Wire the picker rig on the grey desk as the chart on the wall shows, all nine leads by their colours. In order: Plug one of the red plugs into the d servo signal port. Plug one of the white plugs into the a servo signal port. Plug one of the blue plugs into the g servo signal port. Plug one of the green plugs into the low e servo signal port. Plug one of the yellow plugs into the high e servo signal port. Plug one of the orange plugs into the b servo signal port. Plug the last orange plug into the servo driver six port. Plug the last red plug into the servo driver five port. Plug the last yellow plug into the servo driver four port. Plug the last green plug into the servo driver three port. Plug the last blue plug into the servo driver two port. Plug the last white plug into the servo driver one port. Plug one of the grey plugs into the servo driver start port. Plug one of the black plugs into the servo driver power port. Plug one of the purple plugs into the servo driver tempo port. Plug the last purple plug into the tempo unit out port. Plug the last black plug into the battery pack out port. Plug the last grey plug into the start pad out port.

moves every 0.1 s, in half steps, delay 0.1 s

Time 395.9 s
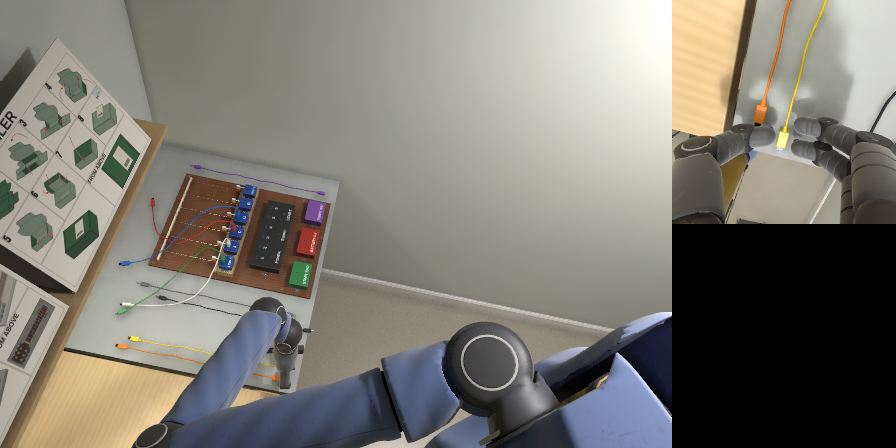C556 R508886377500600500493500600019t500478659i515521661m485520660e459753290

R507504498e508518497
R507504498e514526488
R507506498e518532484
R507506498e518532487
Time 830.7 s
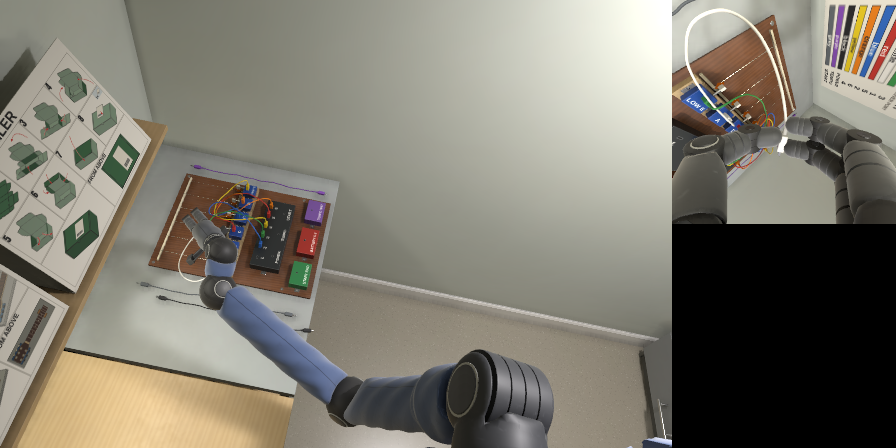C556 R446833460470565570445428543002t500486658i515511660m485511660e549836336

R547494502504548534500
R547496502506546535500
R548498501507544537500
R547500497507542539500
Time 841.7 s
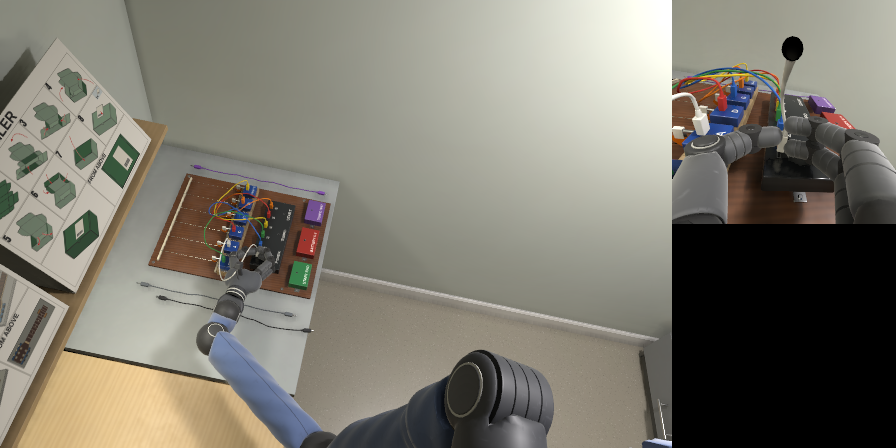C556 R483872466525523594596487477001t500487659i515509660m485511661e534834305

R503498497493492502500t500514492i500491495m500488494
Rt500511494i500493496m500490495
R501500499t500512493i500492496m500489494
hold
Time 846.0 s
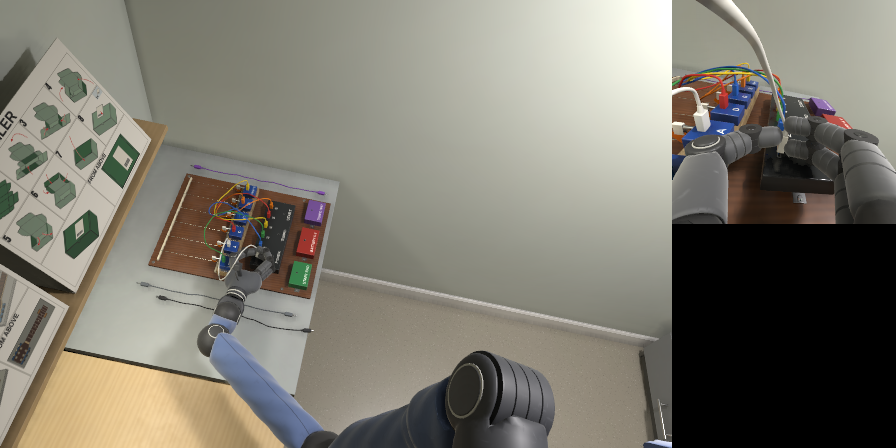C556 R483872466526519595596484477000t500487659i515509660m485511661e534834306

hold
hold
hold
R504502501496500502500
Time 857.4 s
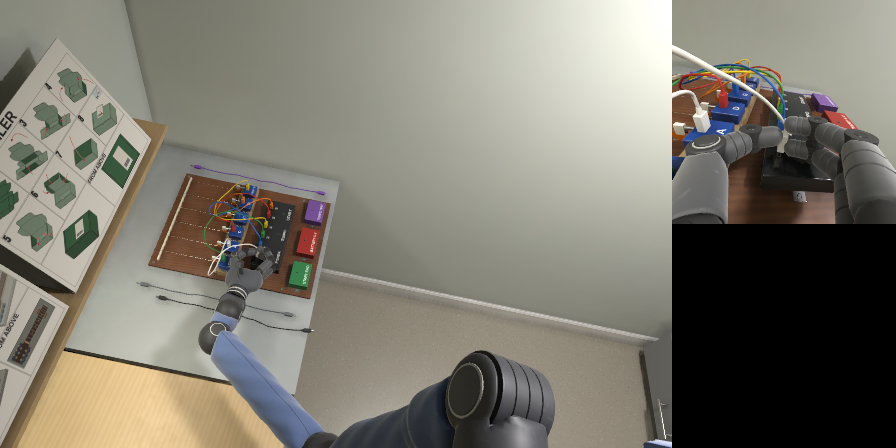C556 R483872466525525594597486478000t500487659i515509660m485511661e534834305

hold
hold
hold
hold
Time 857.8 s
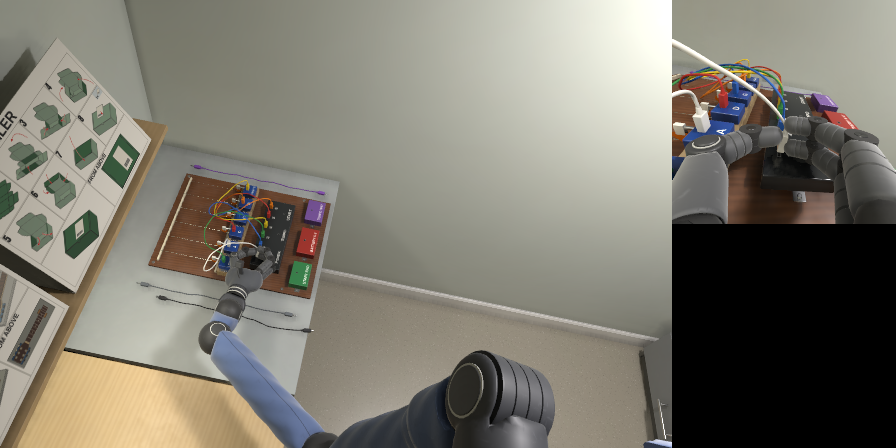C556 R483872466525525594597486478001t500487659i515509660m485511661e534834305

hold
hold
hold
hold
hold
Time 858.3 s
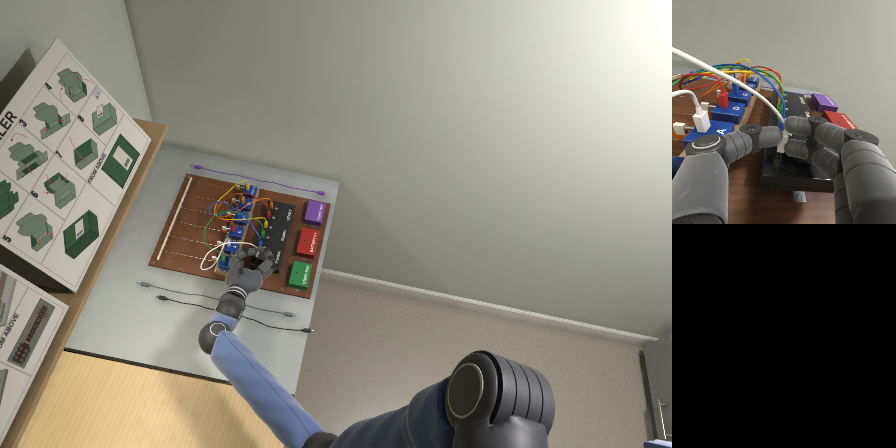C556 R483872466525525594597486478000t500487659i515509660m485511661e534834305

R503502497
R501502496499500499500
R501502496497500497500t500511493i500493495m500490494
R501502496496500496500i500493496m500490495
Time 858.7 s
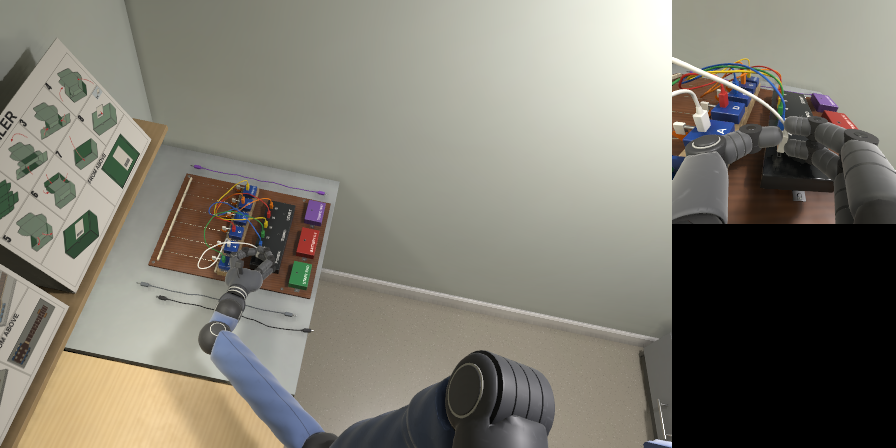C556 R483872466525526593597485478000t500487659i515509660m485511661e534834305

R501502493494500495500t500510494
R501502493494500495500
R501502493493500496500m500491495
R501502493493498496500i500494497
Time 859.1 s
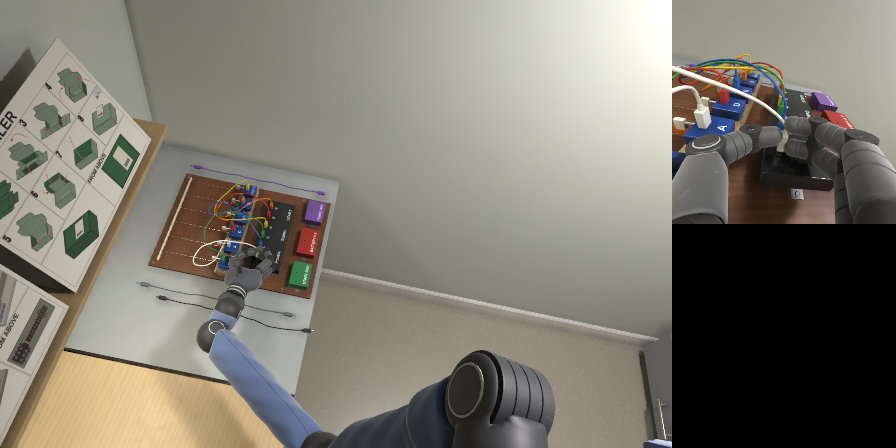C556 R483872466525528592596481479001t500487660i515509660m485511662e534833305

R501502493494498495500
R501502493
hold
R501502493
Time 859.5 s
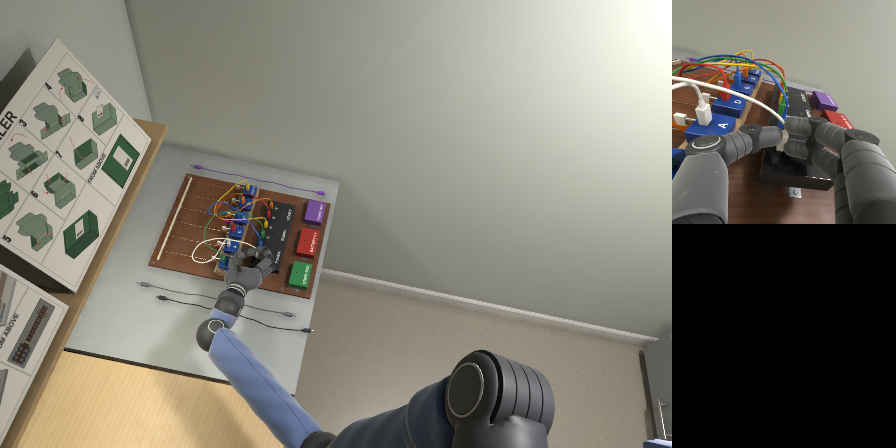C556 R483872466525530592596478481001t500487660i515509660m485511662e533833305

hold
hold
R501502493499500501500t500514491i500490495m500488493
Rt500517488i500487493m500484491
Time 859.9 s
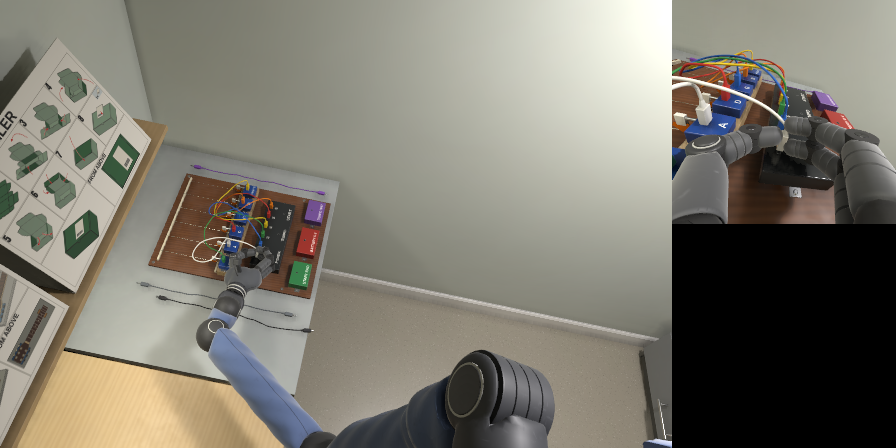C556 R483872466525531592596479481001t500487660i515509660m485511662e533833305

R501504493497502503500t500518488m500484490
R503506494499502504500
R503506494499502504500e500502506
R501508493497500503500
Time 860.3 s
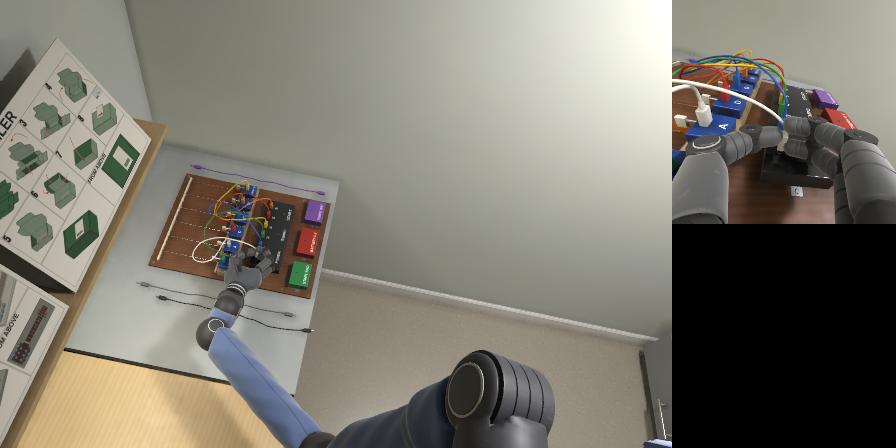C556 R483872465525532591596481480000t500487660i515508659m485511662e533833305

R503510494
R501510493499500501500
R501512493
hold
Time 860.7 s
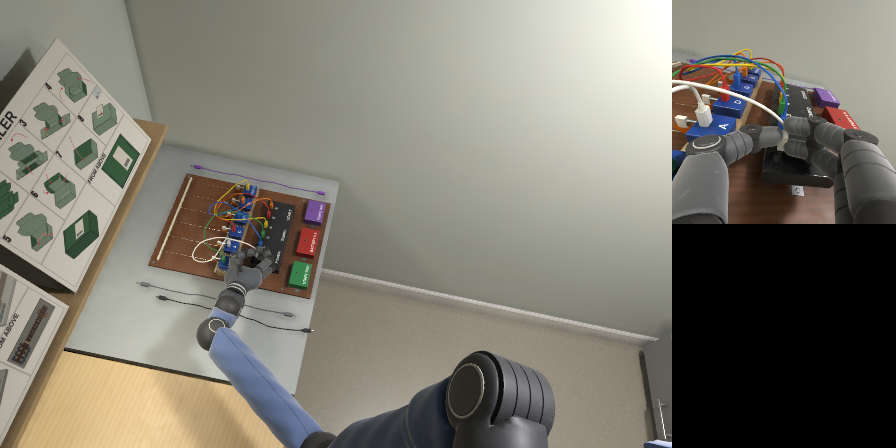C556 R483873466525533591596483480000t500487660i515508659m485511662e533834305

hold
R503512494499500501500t500518487i500487493m500483490
R503514494497502503500t500519487
R501516493497502503500
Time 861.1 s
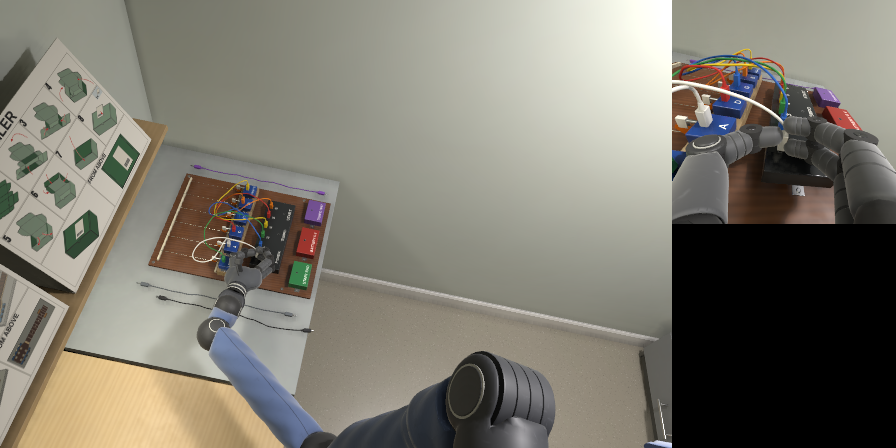C556 R483873466525533591597484480000t500487660i515508659m485511662e533833305

Rm500483489
R503516494499500501500
R503516494
R503518494
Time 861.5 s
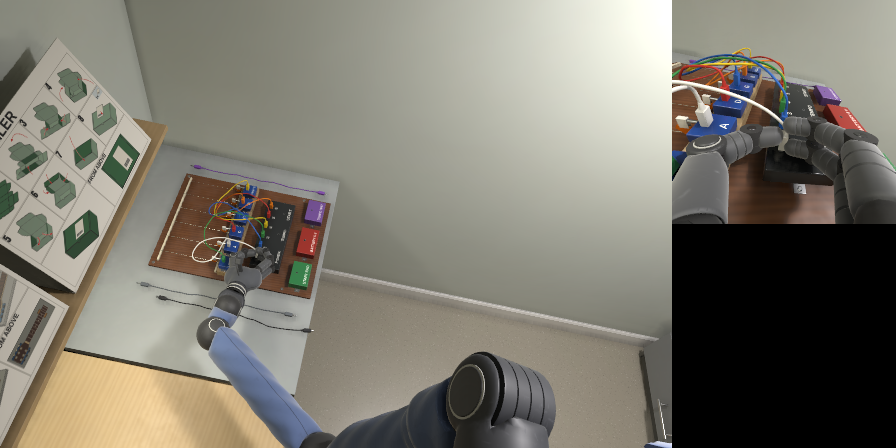C556 R482873465524534591597485480000t500488660i515508658m485511662e533833305

hold
hold
hold
R503510497
R503504497499500501500
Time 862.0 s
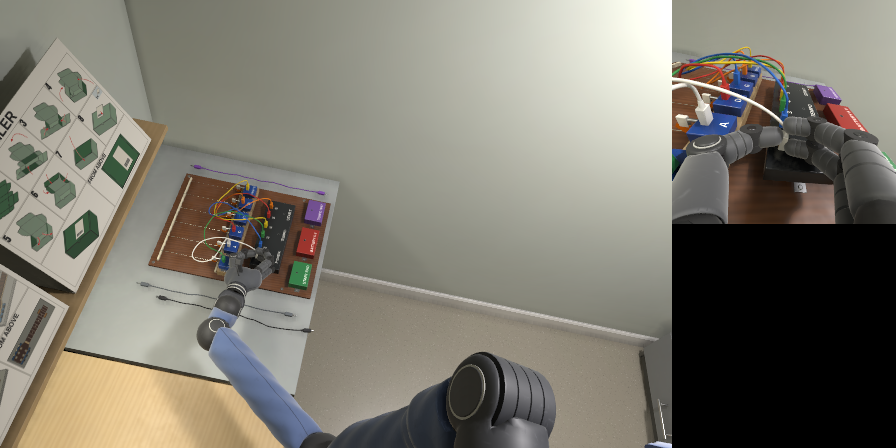C556 R482874465524534591597485480000t500488660i515508658m485511662e532833305

R503500497
R503498497
Rt500513491i500493497m500488492
R503496497t500502496i500503500m500499496
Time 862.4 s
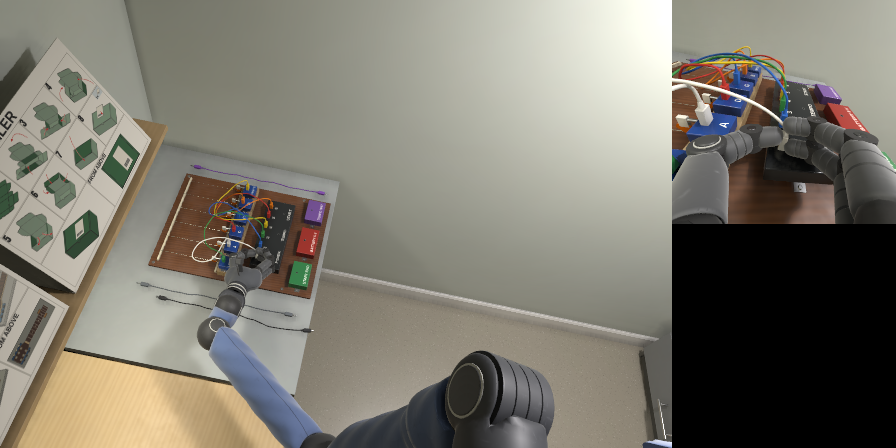C556 R483874465524535591597485480000t500488660i515508658m485511662e533834304

Rt500494500i500509502m500506498
Rt500492500i500510502m500507498
R500494497499500501500t500493500i500509502m500507499
R500492497t500497499i500505501m500503500
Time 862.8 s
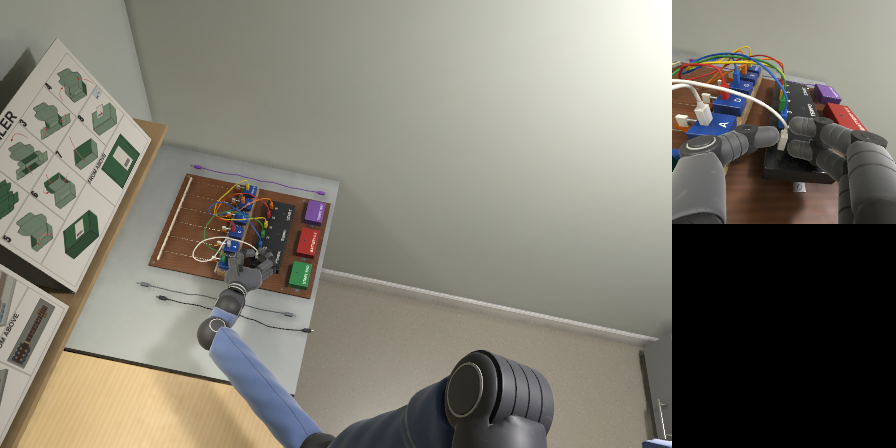C556 R483874465524535591597485480013t500481659i515516660m485517660e533834304

R500490494i500501500
R501488490497500500500t500501500i500499500
R502484483
R501484479
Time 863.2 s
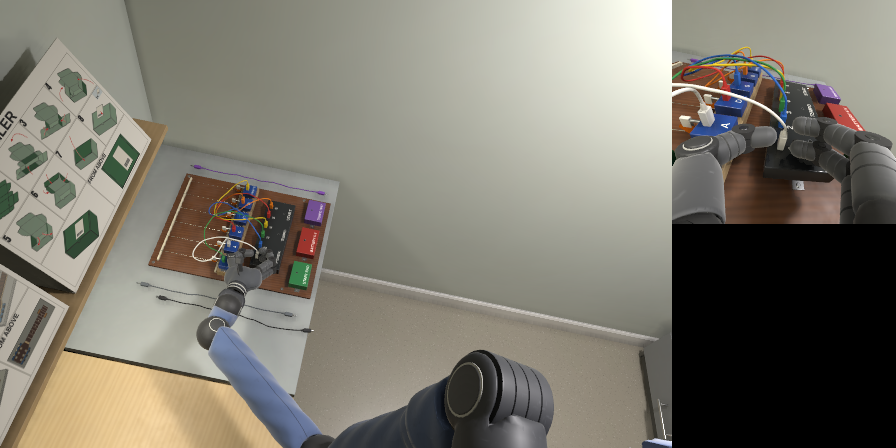C556 R482872463524537590597485480016t500480659i515519660m485519660e533833302

R501490484
R500492494
hold
hold
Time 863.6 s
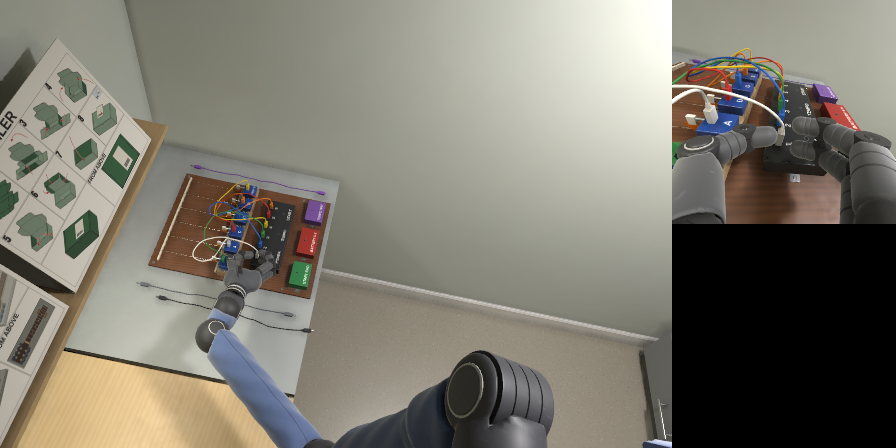C556 R482871462524537590597485480015t500480659i515518660m485518660e532833301

R501492484
R502484469500498500500e513504482
R504478449500494500500e542516481
R509474435501494499500e570526489
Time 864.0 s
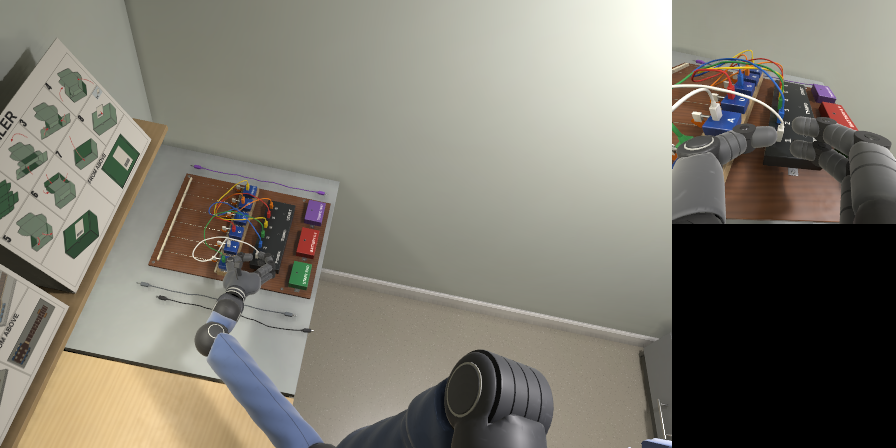C556 R482869458523537590597485482015t500480659i515518660m485518660e534834298

R513468424503492500500e590532496
R517466423499490501500t500498500i500502500m500502500e596530496
R526468445487480502500e600528500
R533470476476470500500e596524505
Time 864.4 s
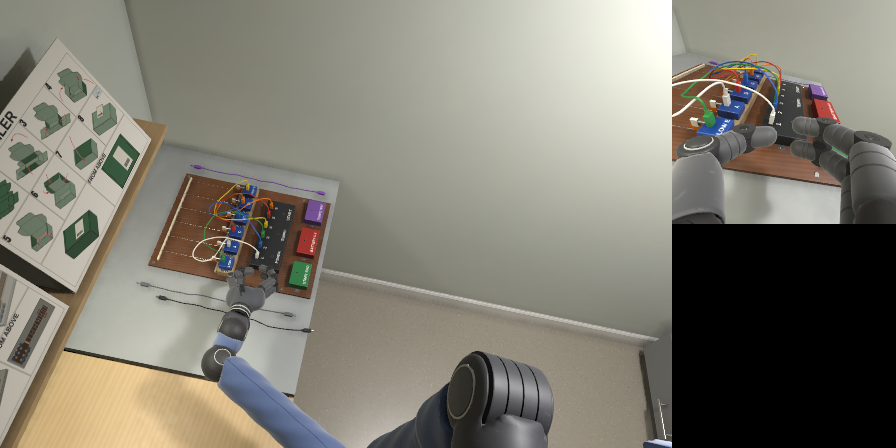C556 R484863442516538591598485489017t500479659i515519660m485519660e552840295

R537472493470462497500
R535472494469458496500
R534474493467454494500
R531474493466454493500
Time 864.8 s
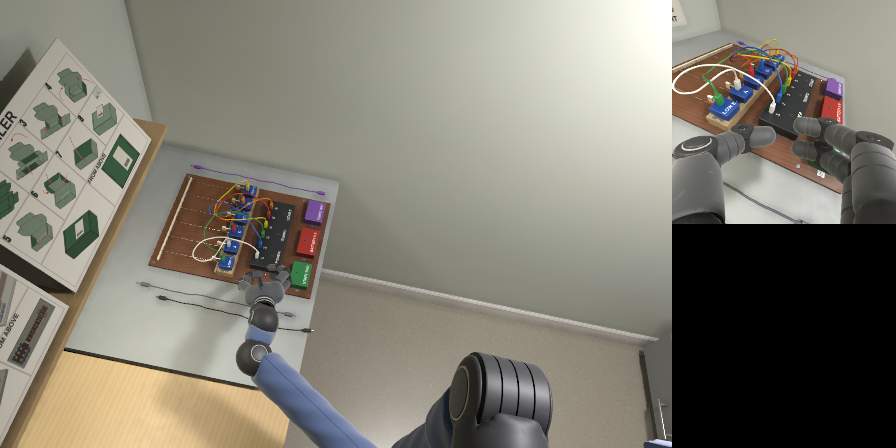C556 R491857440490559580596484525019t500478659i515520660m485520660e575844296

R528476490467454491500e564506546
R525478491470452491500e552504535
R526482489470452491500e490500488
R526484486471452490500e410492450
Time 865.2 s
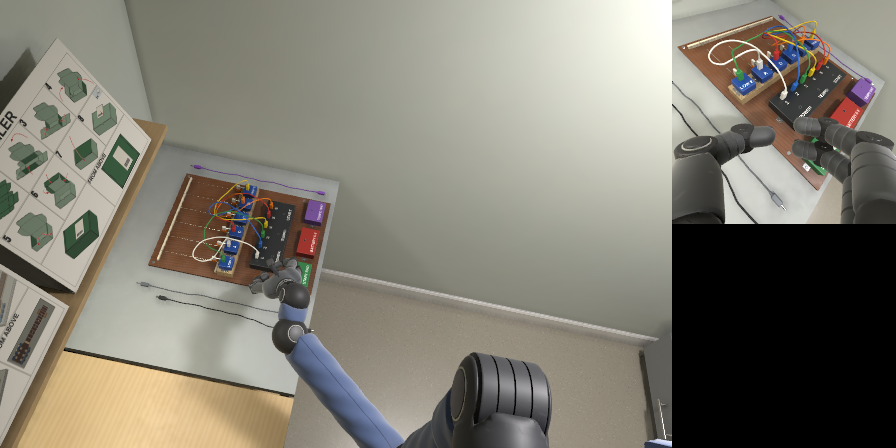C556 R496854437471576558580487558019t500478659i515520660m485520660e583845301

R523488483476458491500e375484444
R514494485486474495500e408486464
hold
hold
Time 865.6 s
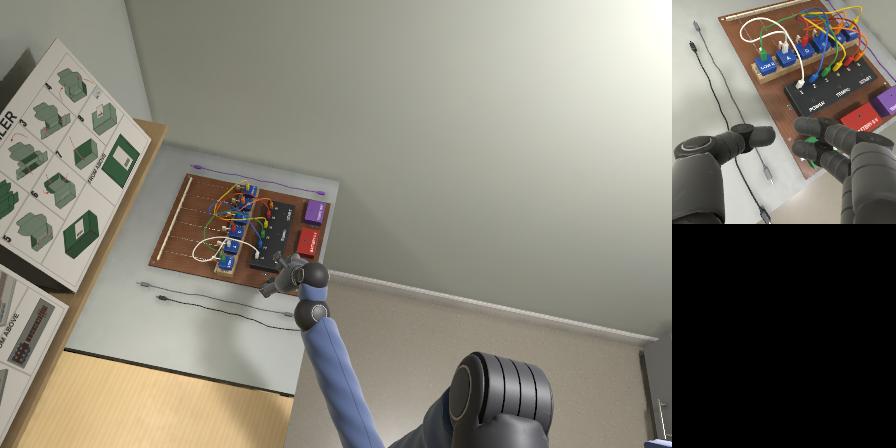C556 R499853434464583542566491574019t500478659i515520660m485520660e567843293

hold
hold
R507514490494490492500
R513534482489476482500
